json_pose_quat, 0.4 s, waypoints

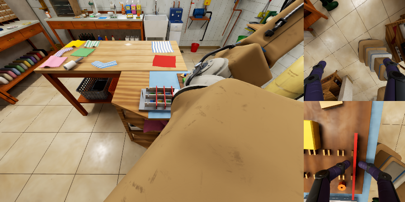R -79 -597 55, 0 0 -100, -50 87 0, 17, tips 0 -17 146, 0 17 146. L 330 335 340, 0 0 -100, 0 -100 0, 126, tips 0 75 146, 0 -74 147. Base. Head -60 50. Camera 52 -68 565, 32 -55 -77, -87 -50 0
{"right": {"position": [-0.079, -0.597, 0.055], "rotation": [0.003, -0.258, 0.966, 0.002], "gripper": 0.017, "thumb": [0.000, -0.017, 0.146], "index": [0.000, 0.017, 0.146]}, "left": {"position": [0.330, 0.335, 0.340], "rotation": [0.000, 1.000, 0.000, -0.001], "gripper": 0.126, "thumb": [0.000, 0.075, 0.146], "index": [0.000, -0.074, 0.147]}, "base": [0.000, 0.000, 0.000], "head": [-1.045, 0.874]}

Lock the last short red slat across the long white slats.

{"right": {"position": [-0.079, -0.597, 0.049], "rotation": [0.001, -0.258, 0.966, 0.000], "gripper": 0.016, "thumb": [0.000, -0.015, 0.146], "index": [0.000, 0.015, 0.146]}}
